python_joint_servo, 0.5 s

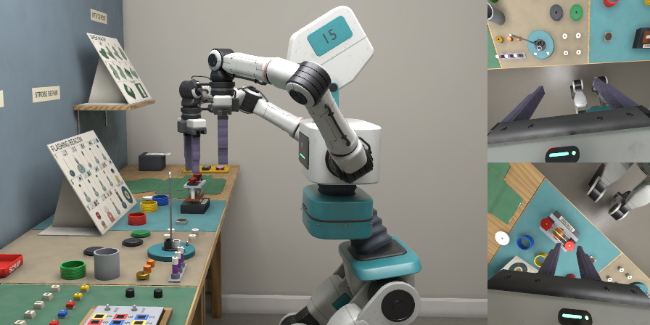R joints 120 29 -102 82 -65 97 24, 494 -152 152, 0 0 -100, -46 89 0, 41. L joints 147 36 -117 95 -46 98 -129, 397 193 242, 0 0 -100, 0 -100 0, 128. Torso joints 207. Base. Camera 414 1798 476, -5 -99 -15, -100 5 0
right.servo_j([2.092, 0.504, -1.779, 1.423, -1.127, 1.690, 0.420])
right.gripper.move(0.041)
left.servo_j([2.572, 0.636, -2.042, 1.653, -0.797, 1.716, -2.260])
left.gripper.move(0.128)
torso.move(0.207)
base.move(0.000, 0.000, 0.000)

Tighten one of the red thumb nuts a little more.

right.servo_j([2.079, 0.501, -1.771, 1.430, -1.138, 1.687, 0.354])
